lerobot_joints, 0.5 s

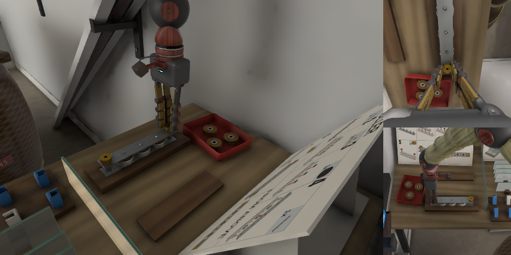R joints -29 22 36 88 0 35 -41, 527 270 71, 0 -1 -100, -94 35 0, 24. Torso joints 262. Camera 790 -201 418, -32 76 -56, 91 42 5
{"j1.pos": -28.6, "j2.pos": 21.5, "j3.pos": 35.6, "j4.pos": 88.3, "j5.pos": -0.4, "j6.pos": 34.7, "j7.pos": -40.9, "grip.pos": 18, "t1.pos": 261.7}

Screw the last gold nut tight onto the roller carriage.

{"j1.pos": -28.5, "j2.pos": 21.5, "j3.pos": 35.7, "j4.pos": 88.3, "j5.pos": -0.1, "j6.pos": 34.3, "j7.pos": -7.3, "grip.pos": 11, "t1.pos": 261.7}
